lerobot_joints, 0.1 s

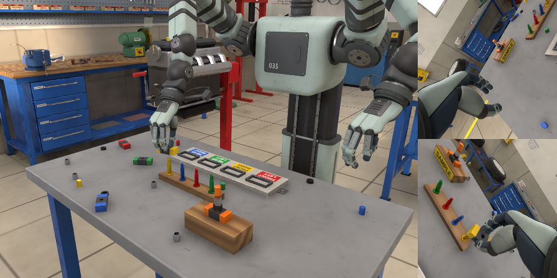R joints 131 9 25 111 18 14 -13, 530 -100 94, -1 0 -100, 97 24 -1, 20, tips 13 22 104, 19 54 105, 5 55 105, -9 34 50. L joints 141 3 -50 124 -56 3 -41, 434 349 154, -1 0 -100, -97 26 1, 34, tips 13 -16 104, 20 -62 105, 5 -63 105, -9 -34 55. Torso joints 767. Base. Camera 1074 538 411, -70 -63 -34, -67 74 0
{"right_j1.pos": 130.7, "right_j2.pos": 9.4, "right_j3.pos": 25.5, "right_j4.pos": 110.9, "right_j5.pos": 18.3, "right_j6.pos": 13.9, "right_j7.pos": -13.2, "right_grip.pos": 24, "right_thumb_x.pos": 12.5, "right_thumb_y.pos": 22.0, "right_thumb_z.pos": 104.2, "right_index_x.pos": 19.5, "right_index_y.pos": 53.7, "right_index_z.pos": 105.3, "right_middle_x.pos": 5.4, "right_middle_y.pos": 54.7, "right_middle_z.pos": 104.6, "right_ring_x.pos": -8.6, "right_ring_y.pos": 34.0, "right_ring_z.pos": 50.1, "left_j1.pos": 140.7, "left_j2.pos": 2.8, "left_j3.pos": -50.3, "left_j4.pos": 123.6, "left_j5.pos": -55.8, "left_j6.pos": 3.4, "left_j7.pos": -40.9, "left_grip.pos": 42, "left_thumb_x.pos": 12.8, "left_thumb_y.pos": -16.2, "left_thumb_z.pos": 104.2, "left_index_x.pos": 19.6, "left_index_y.pos": -62.0, "left_index_z.pos": 105.5, "left_middle_x.pos": 5.2, "left_middle_y.pos": -62.6, "left_middle_z.pos": 105.1, "left_ring_x.pos": -8.6, "left_ring_y.pos": -34.0, "left_ring_z.pos": 55.4, "t1.pos": 767.3, "forward.pos": 0.0, "left.pos": 0.0, "turn_left.pos": 0.0}

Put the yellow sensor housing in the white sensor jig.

{"right_j1.pos": 132.0, "right_j2.pos": 1.9, "right_j3.pos": 31.6, "right_j4.pos": 116.5, "right_j5.pos": 27.3, "right_j6.pos": 18.0, "right_j7.pos": 3.2, "right_grip.pos": 6, "right_thumb_x.pos": 13.4, "right_thumb_y.pos": 32.7, "right_thumb_z.pos": 101.5, "right_index_x.pos": 18.6, "right_index_y.pos": 47.0, "right_index_z.pos": 103.4, "right_middle_x.pos": 5.1, "right_middle_y.pos": 50.9, "right_middle_z.pos": 103.4, "right_ring_x.pos": -8.5, "right_ring_y.pos": 34.8, "right_ring_z.pos": 48.9, "left_j1.pos": 140.7, "left_j2.pos": 2.9, "left_j3.pos": -50.3, "left_j4.pos": 123.6, "left_j5.pos": -55.8, "left_j6.pos": 3.4, "left_j7.pos": -40.9, "left_grip.pos": 42, "left_thumb_x.pos": 12.9, "left_thumb_y.pos": -15.6, "left_thumb_z.pos": 104.4, "left_index_x.pos": 19.6, "left_index_y.pos": -62.2, "left_index_z.pos": 105.5, "left_middle_x.pos": 5.2, "left_middle_y.pos": -62.5, "left_middle_z.pos": 105.2, "left_ring_x.pos": -7.7, "left_ring_y.pos": -33.5, "left_ring_z.pos": 55.5, "t1.pos": 767.3, "forward.pos": 0.1, "left.pos": 0.0, "turn_left.pos": 0.0}
